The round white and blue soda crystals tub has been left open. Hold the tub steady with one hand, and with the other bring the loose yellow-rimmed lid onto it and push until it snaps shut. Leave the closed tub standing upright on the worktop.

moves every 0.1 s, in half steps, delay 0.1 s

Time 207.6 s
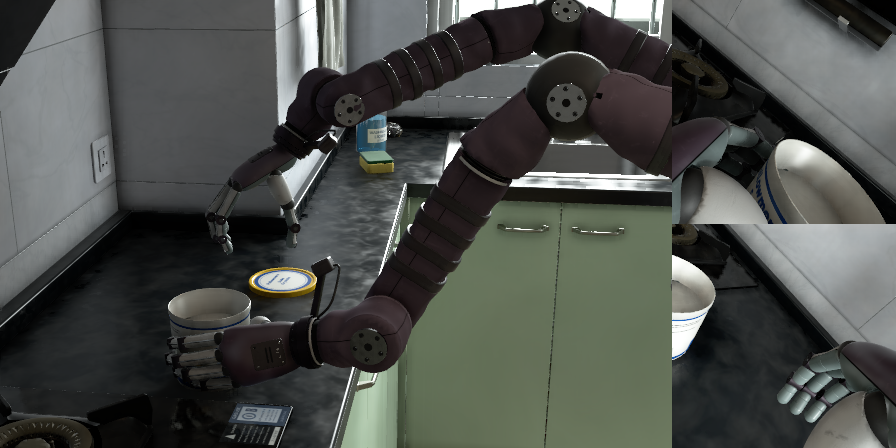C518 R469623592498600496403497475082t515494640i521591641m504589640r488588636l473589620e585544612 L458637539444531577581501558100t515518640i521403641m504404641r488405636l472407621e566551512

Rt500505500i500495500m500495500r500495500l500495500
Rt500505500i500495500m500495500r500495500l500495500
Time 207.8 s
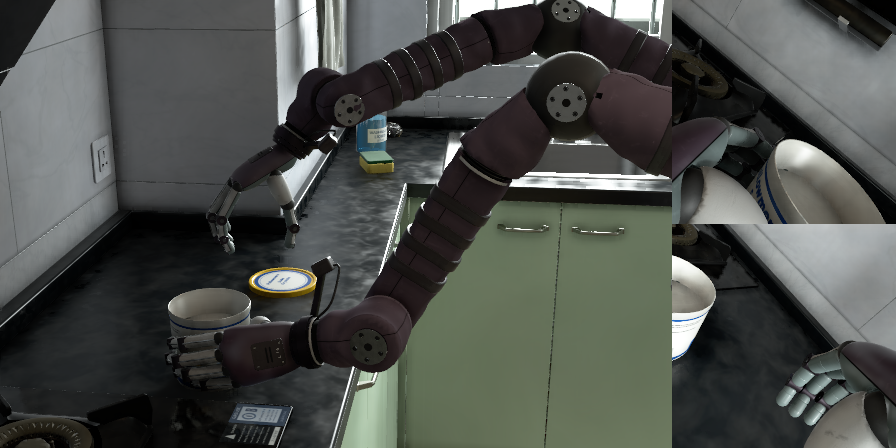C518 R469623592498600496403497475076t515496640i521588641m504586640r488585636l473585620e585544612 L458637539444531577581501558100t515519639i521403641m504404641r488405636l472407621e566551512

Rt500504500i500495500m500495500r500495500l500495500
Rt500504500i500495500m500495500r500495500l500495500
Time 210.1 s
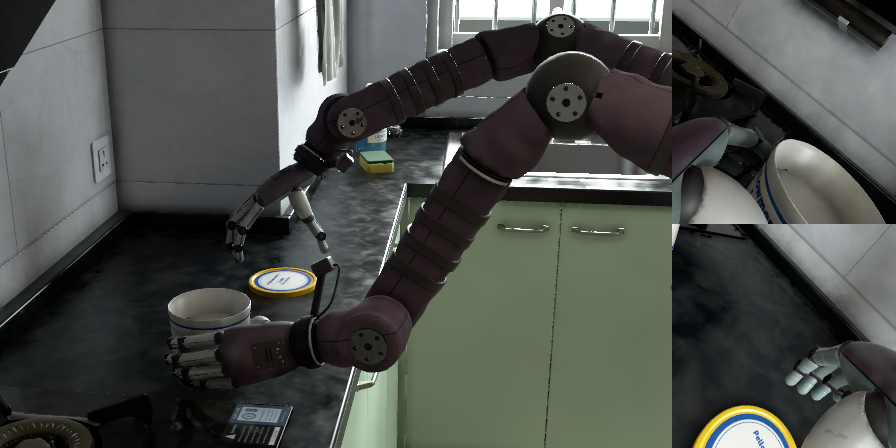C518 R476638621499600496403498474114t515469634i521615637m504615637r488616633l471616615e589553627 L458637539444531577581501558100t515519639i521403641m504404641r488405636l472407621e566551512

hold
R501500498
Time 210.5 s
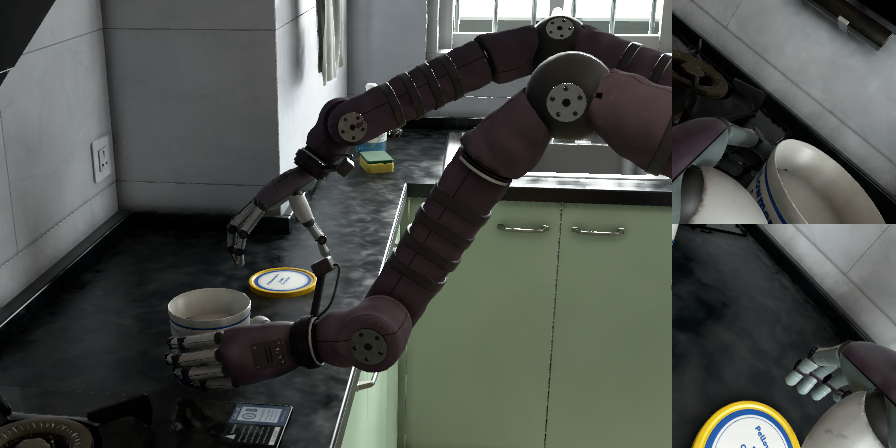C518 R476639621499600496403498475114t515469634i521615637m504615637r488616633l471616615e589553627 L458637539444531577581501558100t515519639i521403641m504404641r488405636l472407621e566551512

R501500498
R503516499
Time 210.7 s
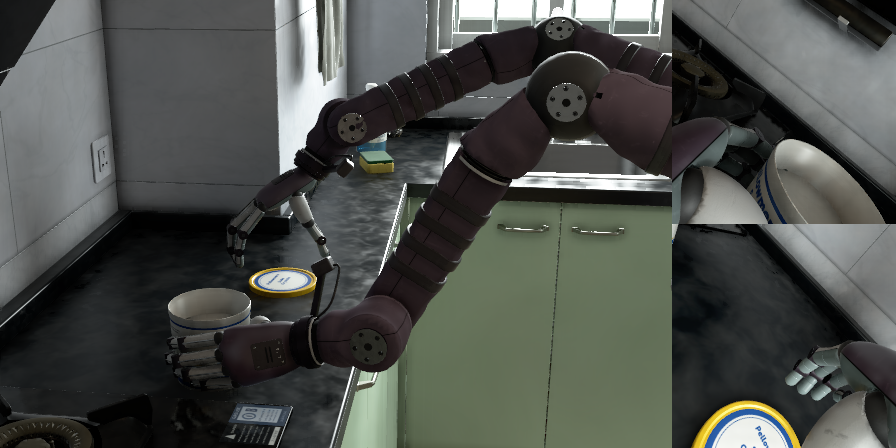C518 R476640621499600496403498475114t515469634i521615637m504615637r488616633l471616615e589554627 L458637539444531577581501558100t515519639i521403641m504404641r487405636l472407621e566551512

R502534501
R503548502
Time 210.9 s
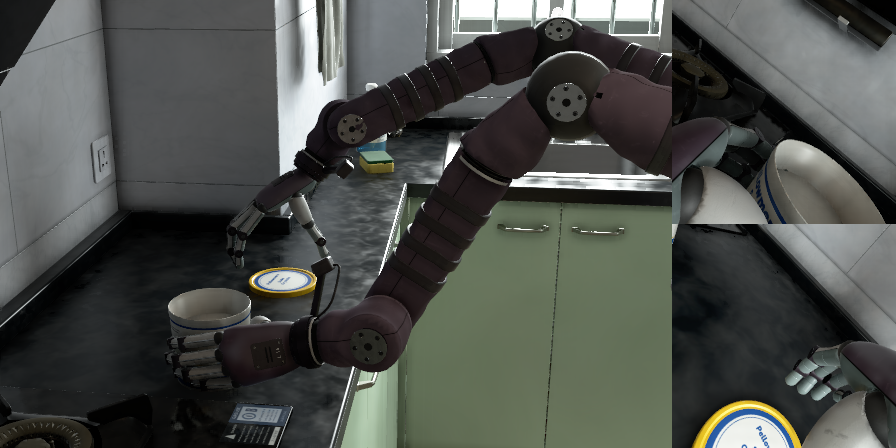C518 R476641621499600496403498475114t515469634i521615637m504615637r488616633l471616615e589554627 L458637539444531577581501558100t515519639i521403641m504404641r487406637l472407621e566551512

R502552501
R503546499
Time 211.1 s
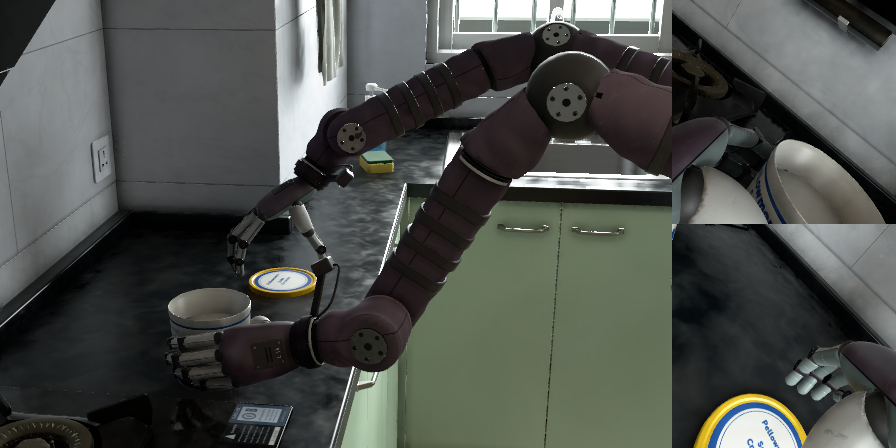C518 R476645622499600496403498475114t515469634i521615637m504615637r488616633l471616615e588556627 L458637539444531577581501558100t515519639i521403641m504404641r487406637l472407621e566551512

R503536499
R503522499
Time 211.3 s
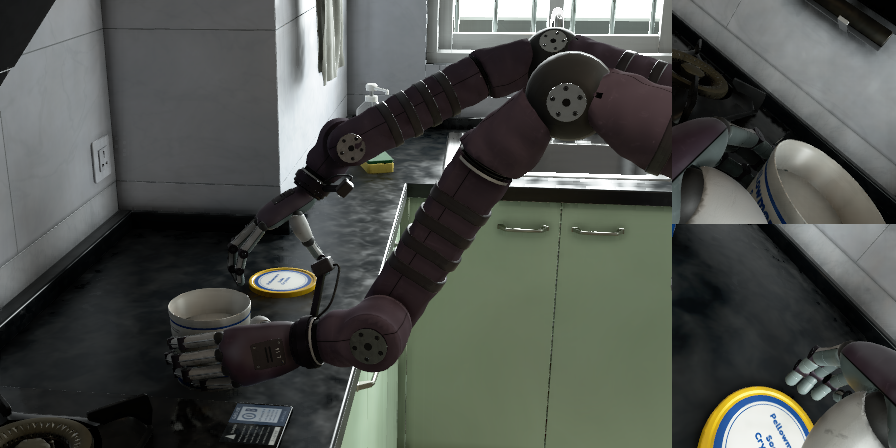C518 R476649622499600496403498475114t515469634i521615637m504615637r488616633l471616615e587558627 L458637539444531577581501558100t515519639i521403641m504404641r487406637l472407621e566551512

hold
hold
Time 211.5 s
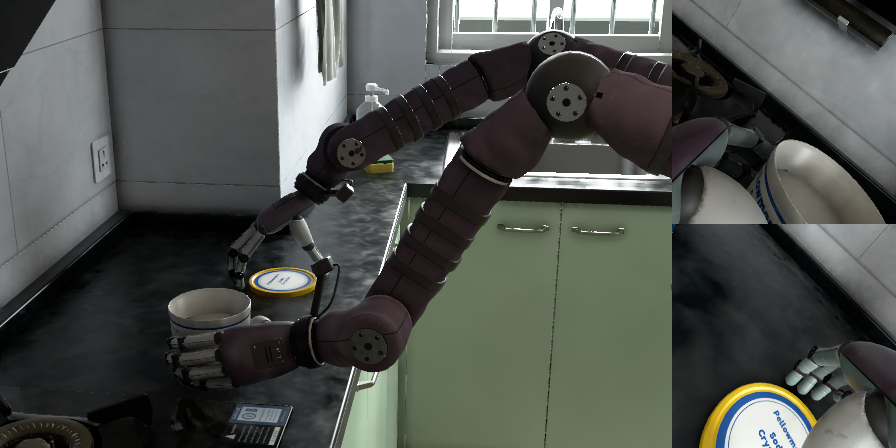C518 R476650622498600496403497475114t515469634i521615637m504615637r488616633l471616615e587559627 L458637539444531577581501558100t515519639i521403641m504404641r487406637l472407621e566551512

Lt499484504r500504500
hold
hold
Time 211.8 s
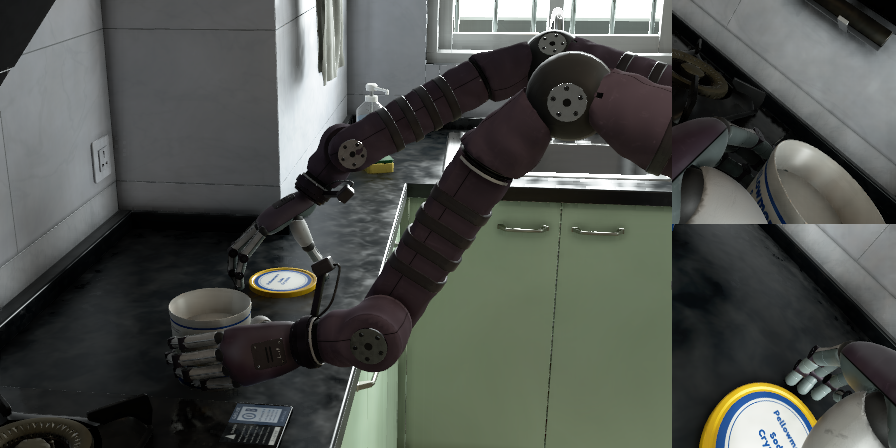C518 R476650622498600496403497475114t515469634i521615637m504615637r488616633l471616615e587559627 L458637539445531577581500558100t515519639i521403641m504404641r487406637l472407621e566551512

R505498499
R505492499500500500500m499501501
R505490499t500501500
Rm499501501
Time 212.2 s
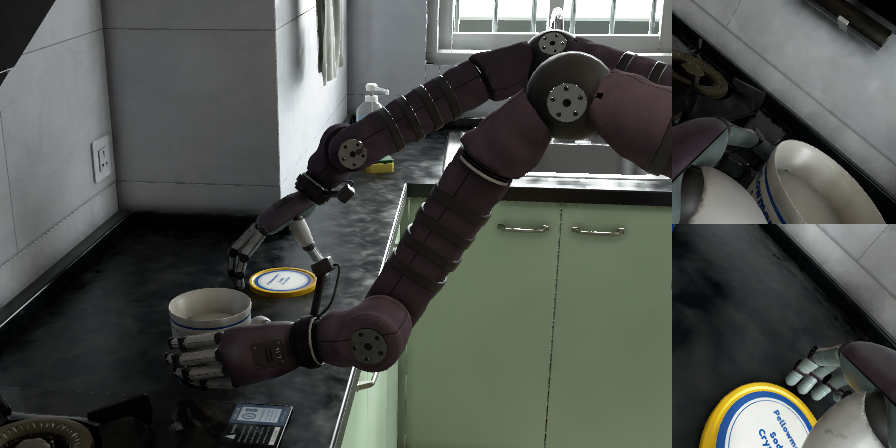C518 R476650622498600496403497474114t515469634i521615637m504616637r488616633l471616615e587559627 L458637539444531577581500558100t515519639i521403641m504404641r487406637l472407621e566551512

Rm501500500
hold
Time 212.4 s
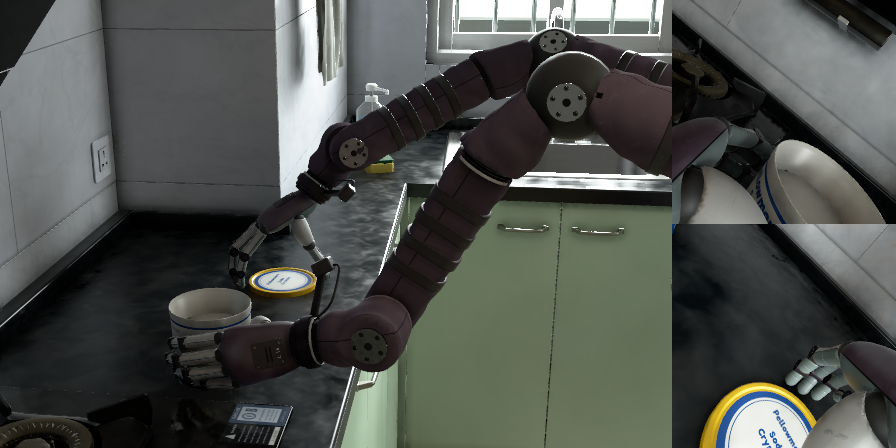C518 R476650622498600496403497475114t515470634i521615637m503616638r488616633l471616615e587558627 L458637539444531577581501558100t515519639i521403641m504404641r487406637l472407621e566551512

Rt500499500
hold
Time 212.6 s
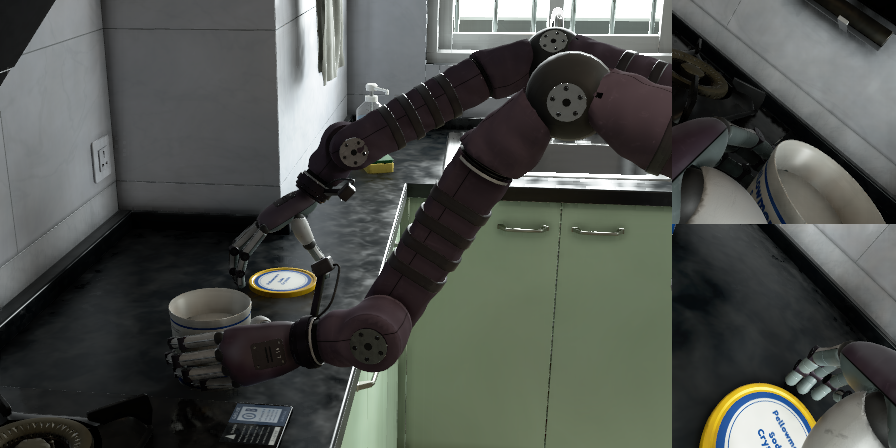C518 R476649622498600496403497475114t515470634i521615637m504616638r488616633l471616615e587558627 L458637539444531577581501558100t515519639i521403641m504404641r487406637l472407621e566551512

Rt500504503i500495503m500494503r500494503l501492505
hold
R501498498t500506503i500495502m499494502r500494502
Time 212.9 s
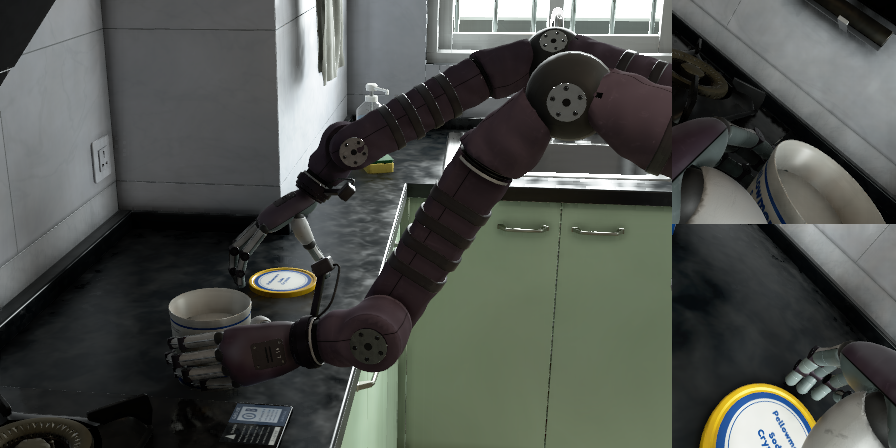C518 R476649622498600496403497475114t515470634i521615638m505615638r488615634l472614617e587558627 L458637539444531577581500558100t515519639i521403641m504404641r487406637l472407621e566551512

Rt500507503i500494501m499494501r500494501l500495501
Rm500495500r500495500l500496500
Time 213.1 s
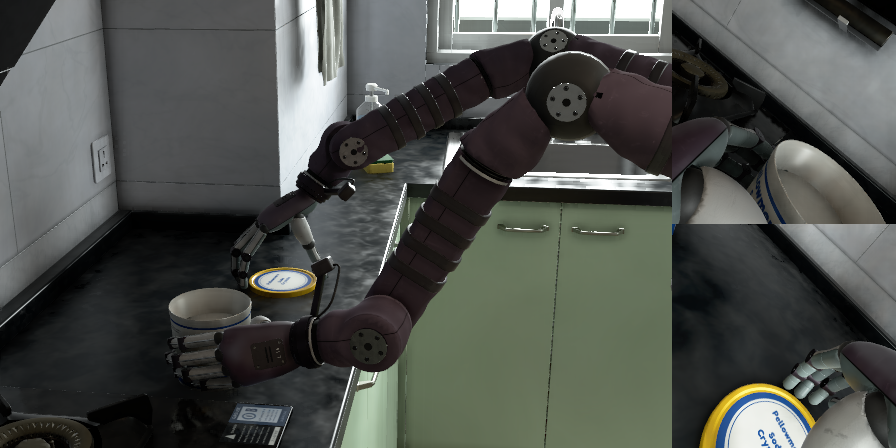C518 R476649622498600496403497475114t515474637i521611640m504610640r488611636l472606621e587558627 L458637539444531577581500558100t515519639i521403641m504404641r487406637l472407621e566551512

Ri500494500m500495500r500495500
Rt500499499i500494500m501500500r500495500
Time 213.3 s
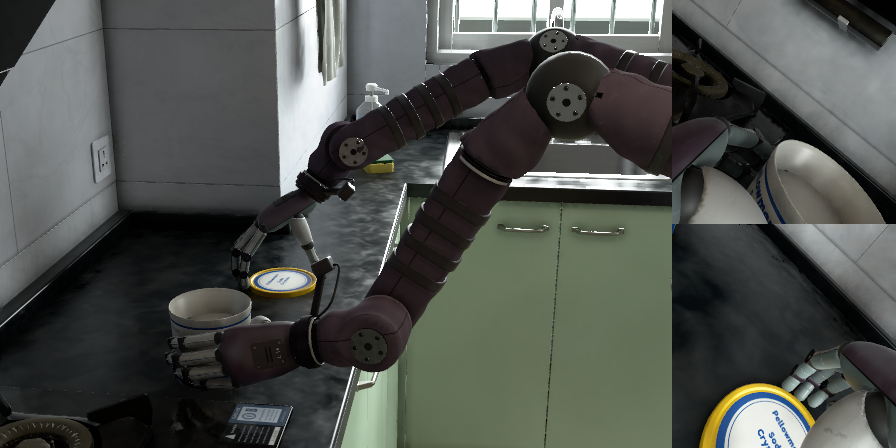C518 R476649622498600496403497475114t515477638i521607640m504607640r488607636l473602622e587558627 L458637539444531577581500558100t515519639i521403641m504404641r487406637l472407621e566551512

Rt500501500i500499500m500499500r500496500l500503499
Rt500506502i500498501l500502500
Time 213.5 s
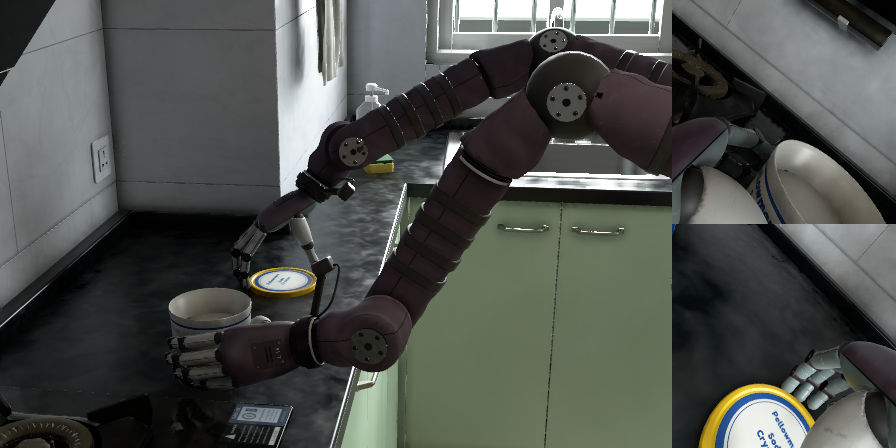C518 R476649622498600496403497475114t515476638i521605640m504606640r488604636l473602621e587558627 L458637539444531577581500558100t515519639i521403641m504404641r487406637l472407621e566551512

Rt500509503m500498500
Rt500508503i500496501
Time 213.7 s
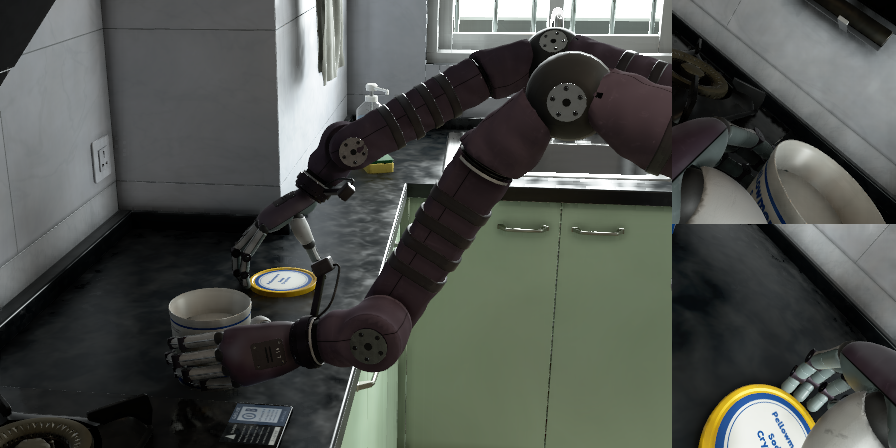C518 R476649622498600496403497475114t515476637i521605640m504606640r488602636l473604621e587558627 L458637539444531577581501558100t515519639i521403641m504404641r487406637l472407621e566551512

R503496499t500511504i500491501m500493501r500495500l500495500 Lt500484504m499508500r501504500
R501494498
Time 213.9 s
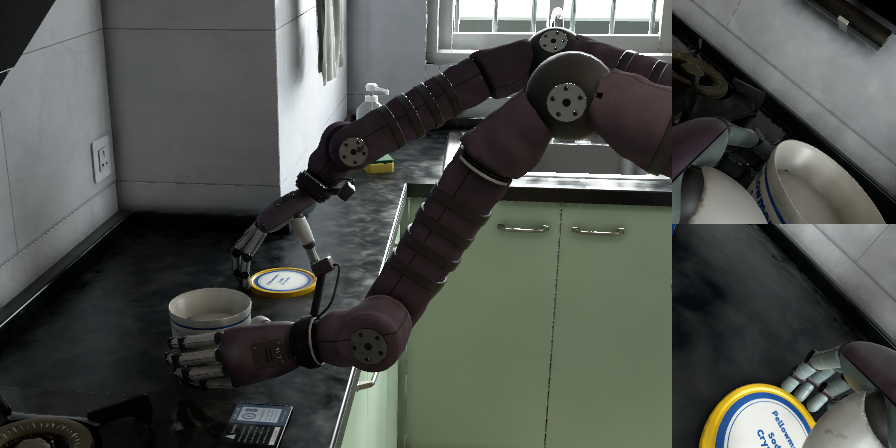C518 R476649622498600496403497475113t515478638i521606640m504606640r488602636l473604621e587558627 L458637539444531577581500558100t515519639i521403641m504404641r487406637l472407621e566551512

R501482498m500493500
R502468497i499493501m500495500r500499500
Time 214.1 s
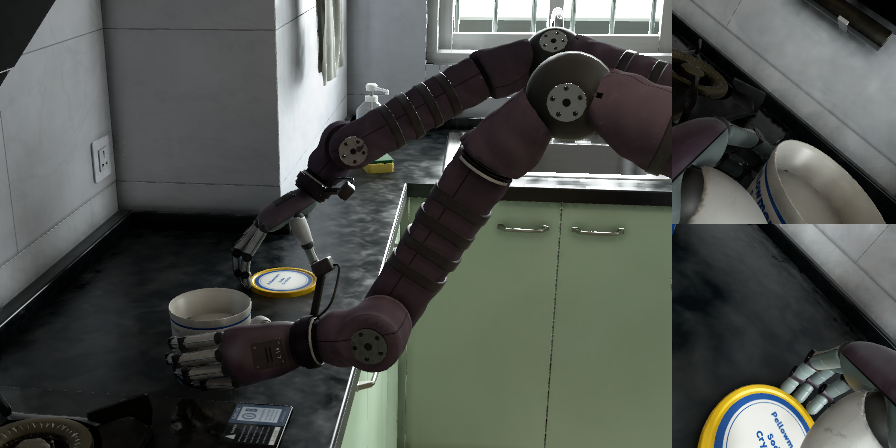C518 R476649622498600496403497475112t515477638i521604641m504604641r488598636l473599621e587558627 L458637539444531577581501558100t515519639i521403641m504404641r488406637l472407621e566551512

R500444488e507478500
R496428476500500500500
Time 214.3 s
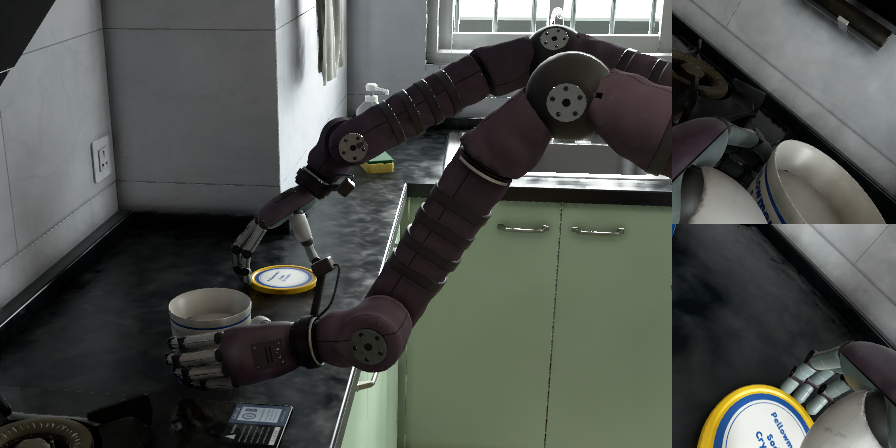C518 R476647622498600496403497475112t515477638i521604641m504604641r488598636l473599621e588557627 L458637539444531577581501558099t515519639i521404641m504404641r488406637l472407621e566551512

R491418450
R485418425
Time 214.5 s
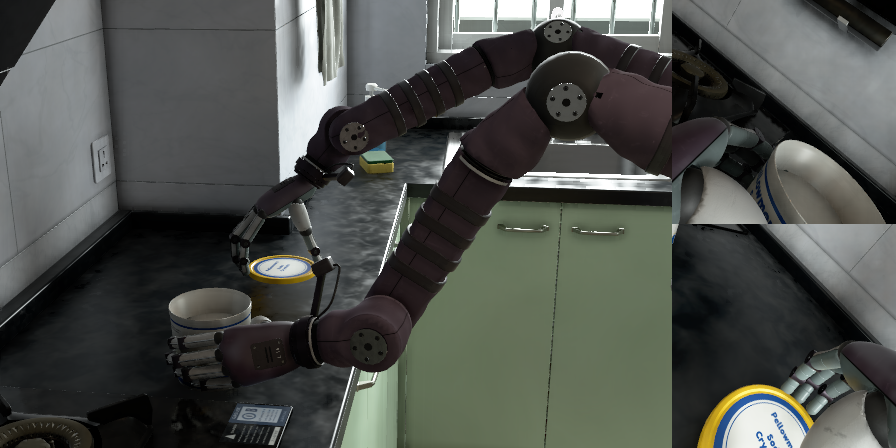C518 R476641620498600496403497475112t515477638i521604641m504604641r488598636l473599621e588555627 L458637539444531577581501558099t515519639i521404641m504404641r488406637l472407621e566551512

R478422398
R474432384
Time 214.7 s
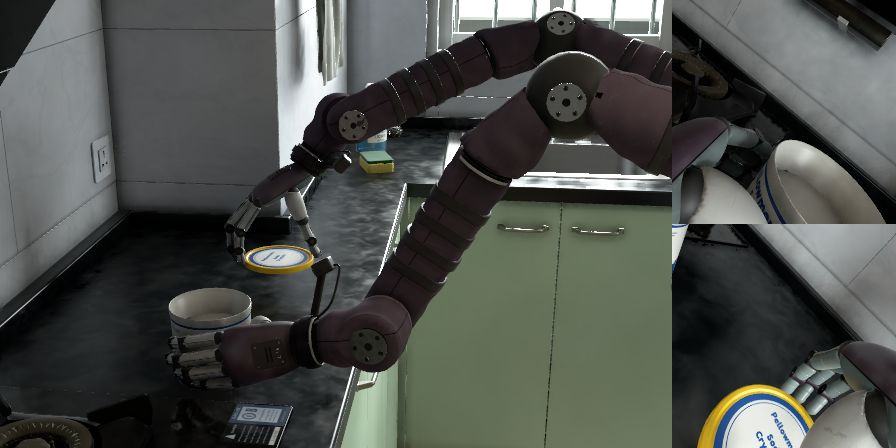C518 R474635614498600496403497475112t515477638i521604641m504604641r488598636l473599621e588551625 L458637539444531577581501558099t515519639i521404641m504404641r488406637l472407621e566551512

R471436375
R471440370
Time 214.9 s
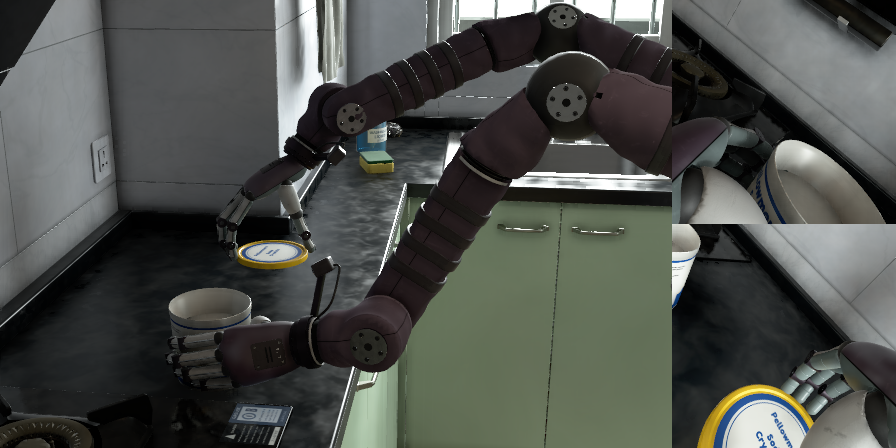C518 R472630605498600496403497475112t515477638i521604641m504604641r488598636l473599621e587548620 L458637539444531577581501558099t515519639i521404641m504404641r488406637l472407621e566551512

R469442369
R470444367
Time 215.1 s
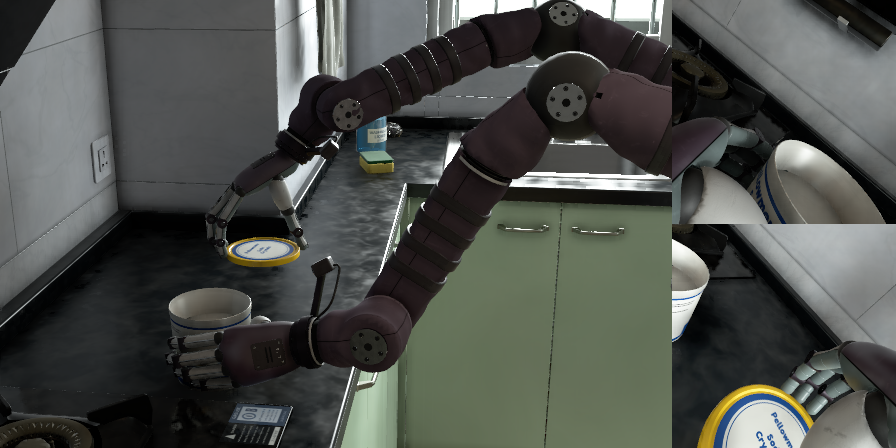C518 R469625595498600496403497475112t515477638i521604641m504604641r488598636l473599621e585546614 L458637539444531577581501558099t515519639i521404641m504404641r488406637l472407621e566551512

R470450367
R470456365e470518419
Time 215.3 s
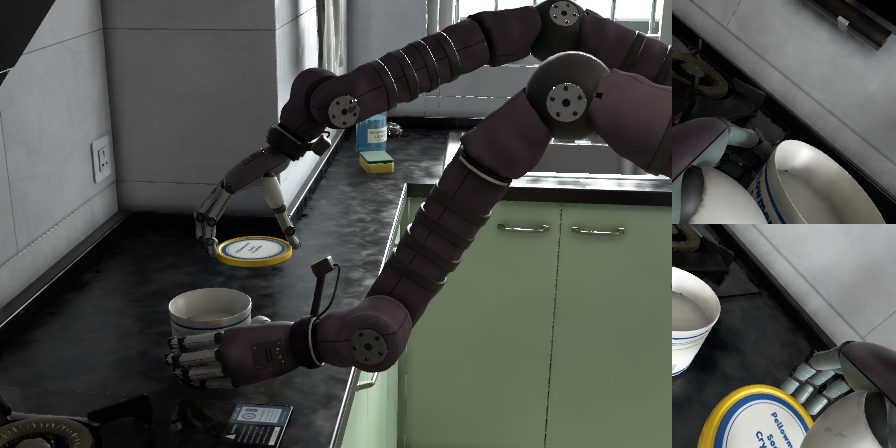C518 R467621585498600496403497475112t515477638i521604641m504604641r488598636l473599621e583545607 L458637539444531577581501558099t515519639i521404641m504404641r488406637l472407621e566551512

R471468363e468528413
R469478362497500501500
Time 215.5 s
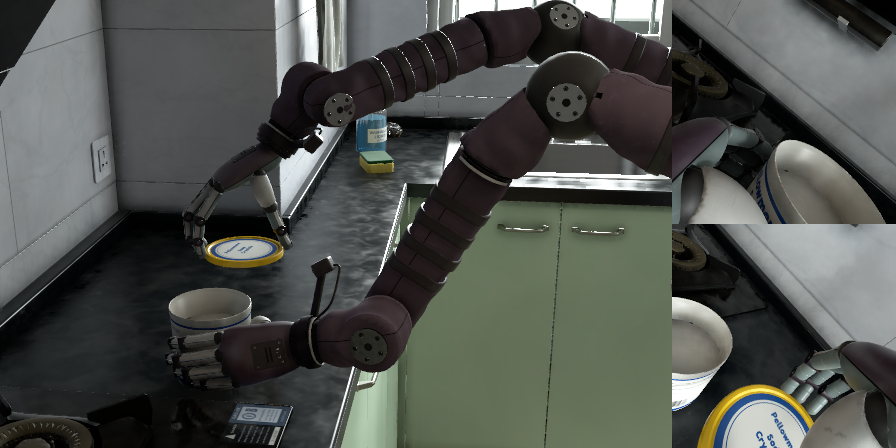C518 R464618574498600496403498474112t515477638i521604641m504604641r488598636l473599621e581545601 L458637539444531577581501558099t515519639i521404641m504404641r488406637l472407621e566551512

R470488365
R471494370
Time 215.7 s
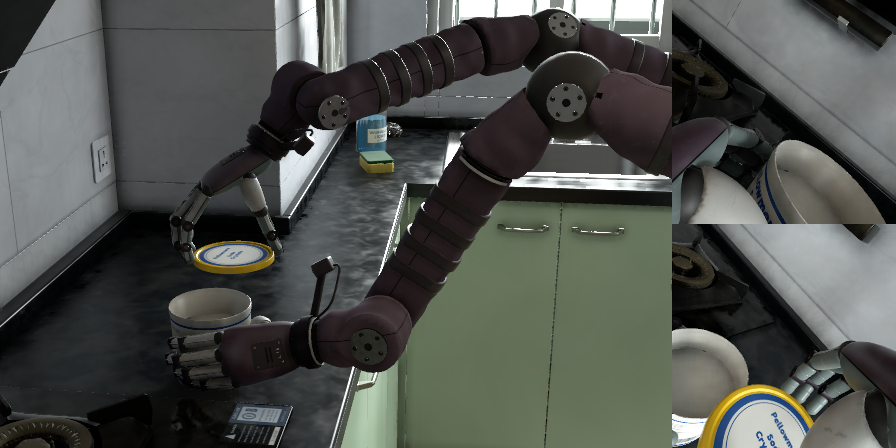C518 R461616563498600496403497475112t515477638i521604641m504604640r488598636l473599621e578547594 L458637539444531577581501558099t515519639i521404641m504404641r488406637l472407621e566551512

R475502382
R479508399
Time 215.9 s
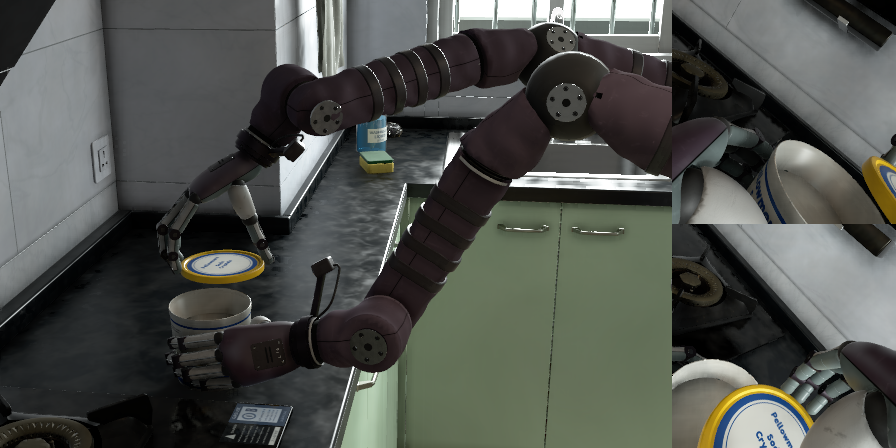C518 R459616553499600495403497475112t515477638i521604641m504604640r488598636l473599621e576551586 L458637539444531577581501558099t515519639i521404641m504404641r488406637l472407621e566551512

R486518426
R492524451
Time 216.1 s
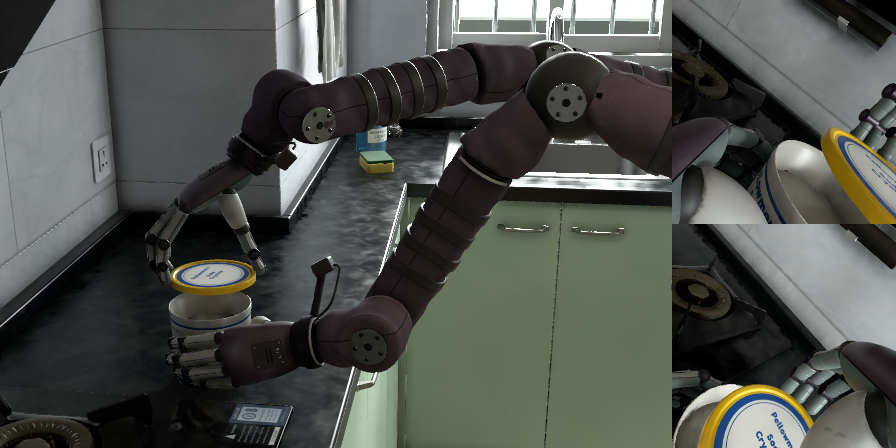C518 R457616545498600495403497475112t515477638i521604641m504604640r488598636l473599621e574557578 L458637539444531577581501558099t515519639i521404641m504405641r488406637l472407621e566551512

R497520475
R500512488
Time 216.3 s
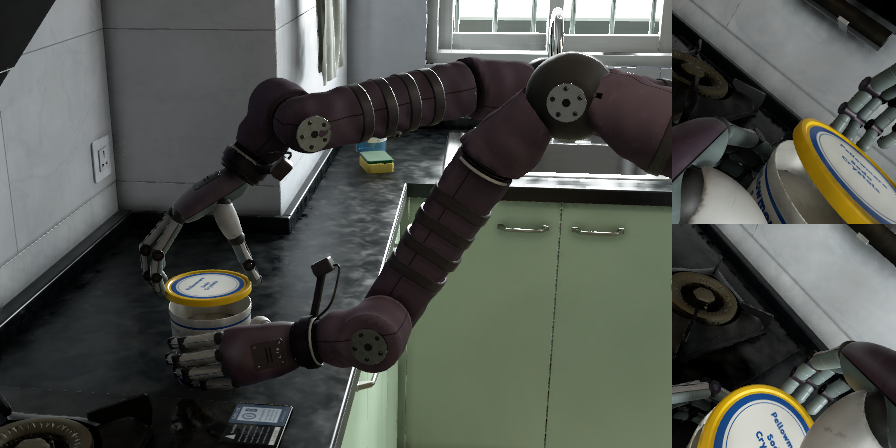C518 R456618541498600495403497475112t515477638i521604641m504604640r488598636l473599621e573562572 L458637539444531577581501558099t515519639i521404641m504405641r488406637l472407621e566551512

hold
R505500499
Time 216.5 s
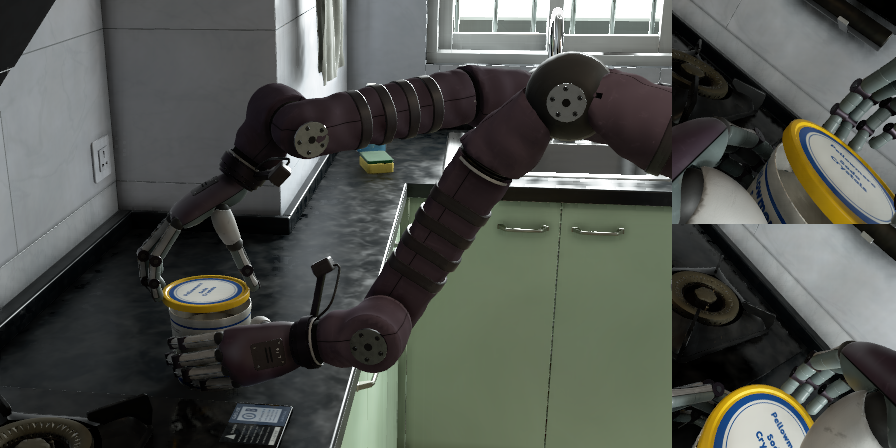C518 R455620540498600495403497475112t515477638i521604641m504604640r488598636l473599621e573564570 L458637539444531577581501558099t515519639i521404641m504405641r488406637l472407621e566551512

Lt498484504m501508500
Rt499511503i500494500
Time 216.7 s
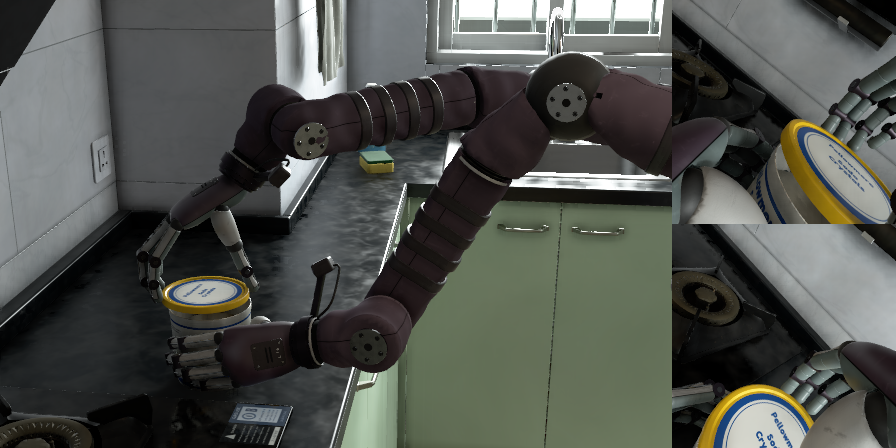C518 R455620540498600495403497475112t515477638i521604641m504604640r488598636l473599621e573565569 L458637539444531577581501558099t515519639i521404641m504405641r488406637l472407621e566551512

hold
hold
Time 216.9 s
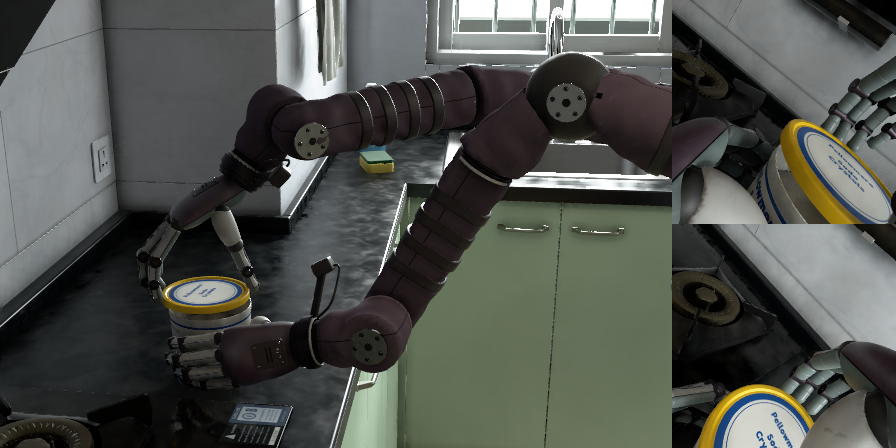C518 R455620540498600495403497475112t515477638i521604640m504604640r488598636l473599621e573564570 L458637538444531577581501558100t515519639i521404641m504405642r488406637l472407621e566551512

R509502505497500498500
R511506509493500496500
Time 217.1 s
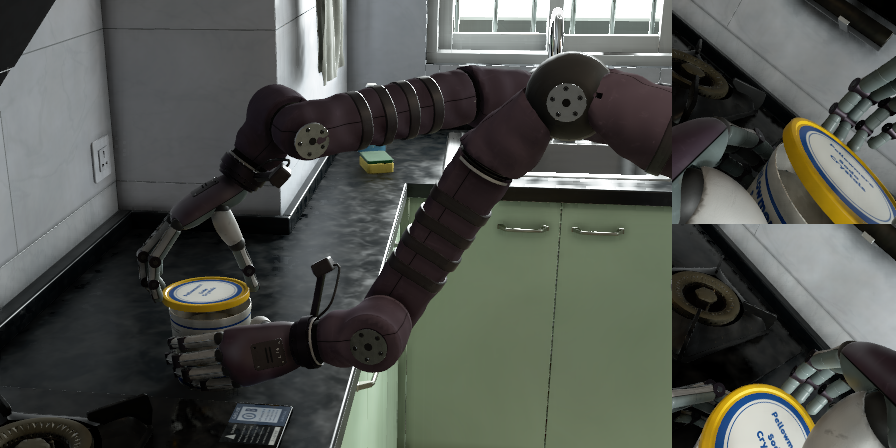C518 R455620540498600495403497475112t515477638i521604640m504604640r488598636l473599621e573564570 L458637538444531577581501558100t515519639i521404641m504405642r488406637l472407621e566551512

R512510512
R509510508495500497500
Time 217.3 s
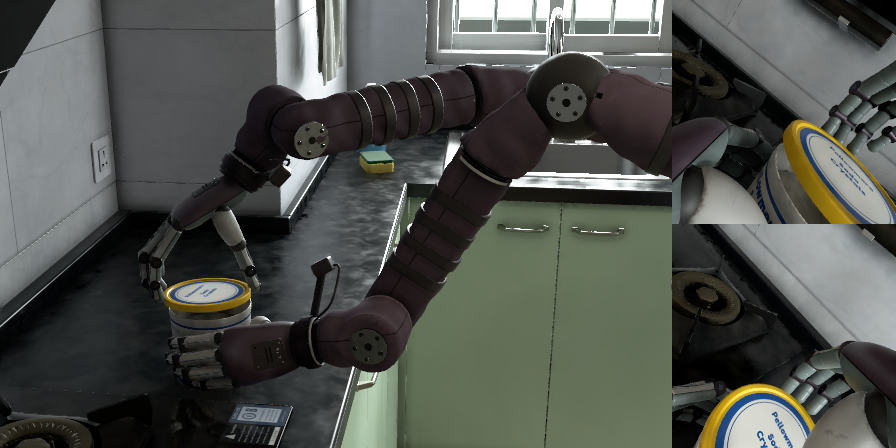C518 R456620541499600493403498475112t515477638i521604640m504604640r488598636l473599621e573564571 L458637538444531577581501558100t515519639i521404641m504405642r488406637l472407621e566551512

R508508502
R507506497
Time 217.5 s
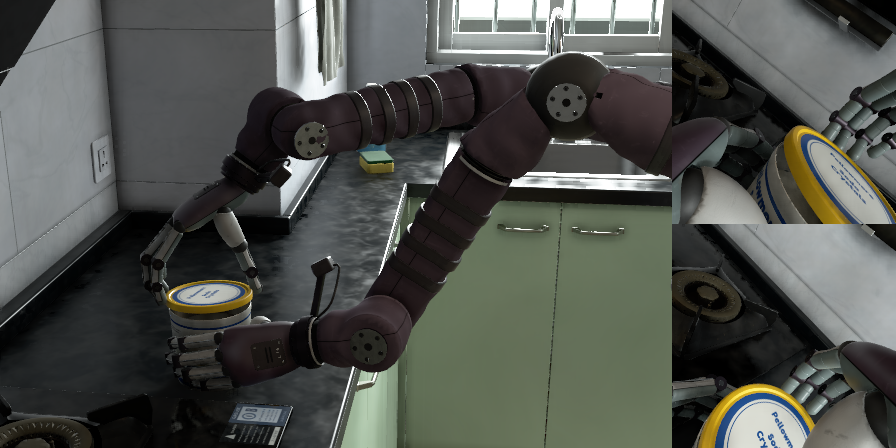C518 R456621541500600492403498475112t515477638i521604640m504604640r488598636l473599621e573564572 L458637538444531577581501558100t515519639i521404641m504405642r488406637l472407621e566551512

R508502495
R506502494502500501500
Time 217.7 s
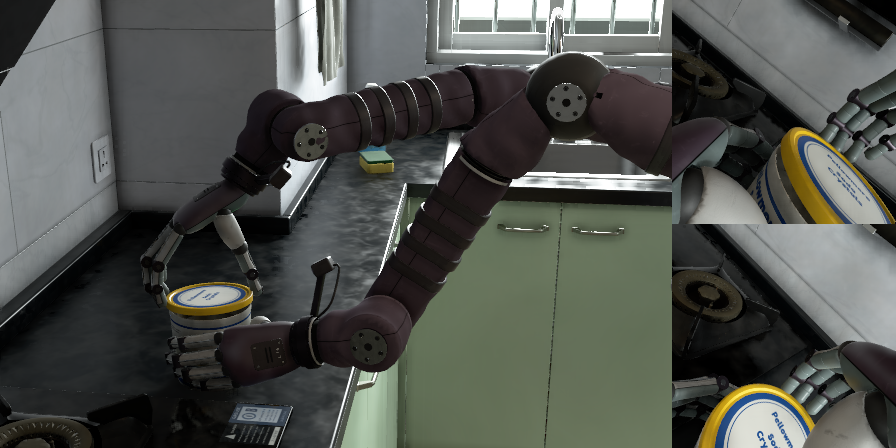C518 R456622541501600491403498475112t515477638i521604640m504604640r488598636l473599621e573564572 L458637538444531577581501558100t515519639i521404641m504405642r488406637l472407621e566551512

R506500494506500501500
R508504495508500502500
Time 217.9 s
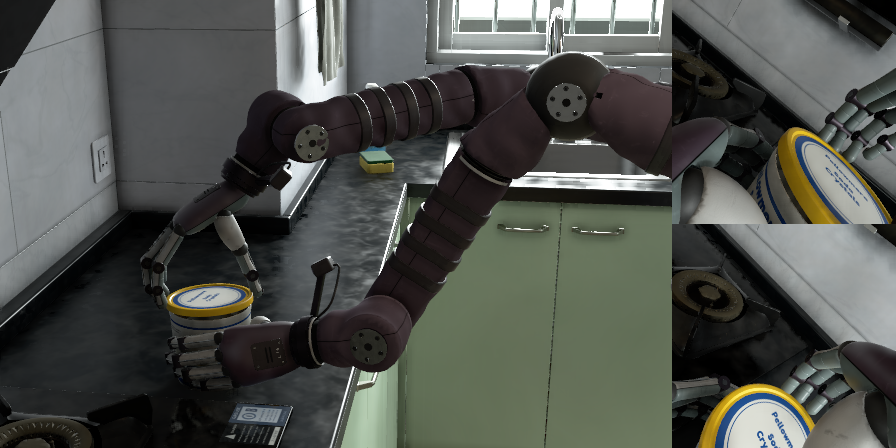C518 R456622541500600492403498475112t515477638i521604640m504604640r488598636l473599621e573564572 L458637538444531577581501558100t515519639i521404641m504405642r488406637l472407621e566551512

R507506497510500503500
R506508501508500502500
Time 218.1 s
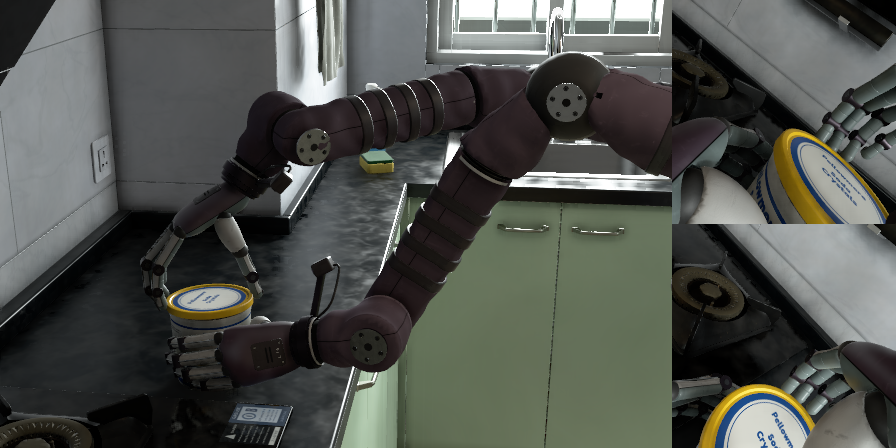C518 R457623540500600494403498475112t514477638i521604640m504604640r488598636l473599621e573564571 L458637538444531577581500558100t515519639i521404641m504405642r488406637l472407621e566551512

R504506500506500501500
hold
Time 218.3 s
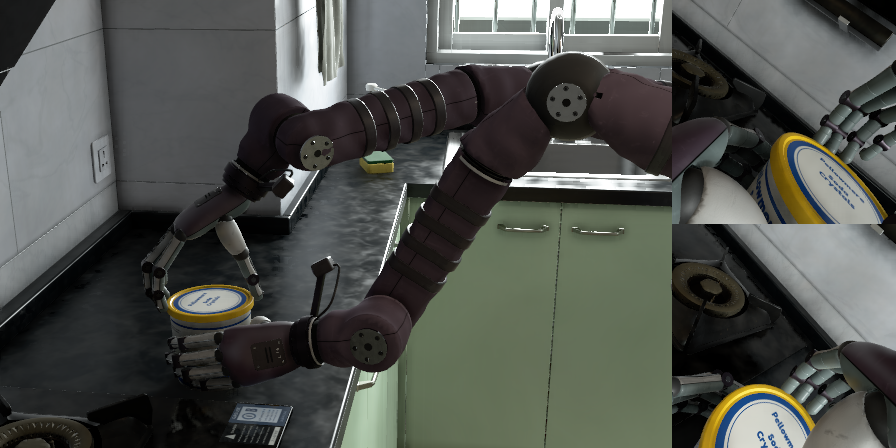C518 R457623540499600497403498475112t515477638i521604640m504604640r488598636l473599621e573563572 L458637538444531577581500558100t515519639i521404641m504405642r488406637l472407621e566551512

hold
hold
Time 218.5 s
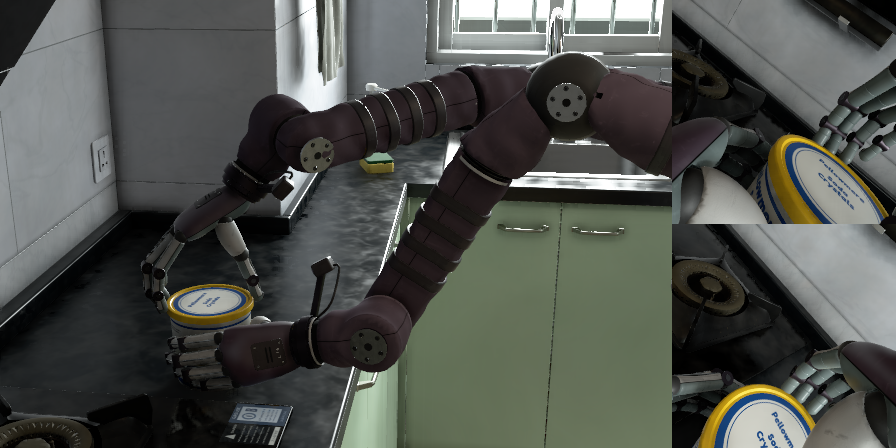C518 R456623540499600498403498475112t515477638i521604640m504604640r488598636l473599621e573563571 L458637538444531577581500558100t515519639i521404641m504405642r488406637l472407621e566551512

R506504501t501515505i500492501m500495500 Lt499483504i500516500r500503500
R506508501t501527507i499485502m500491500r500497500
R506514501t502542507i499478501m500487500r500495500
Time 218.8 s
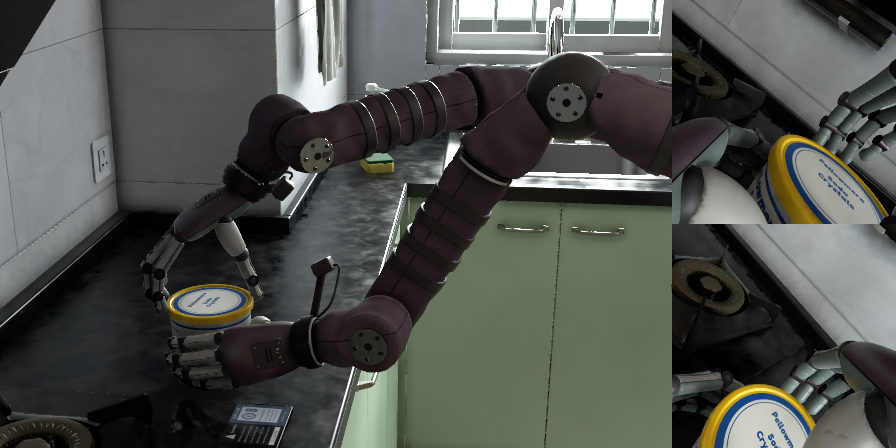C518 R456624540499600498403498475112t515477638i521604640m504604640r488598636l473599621e573563571 L458637538444531577581500558099t515519639i521404641m504405642r488406637l472407621e566551512

R504520500t502544507i499476501
R504528500m501487500r500495501
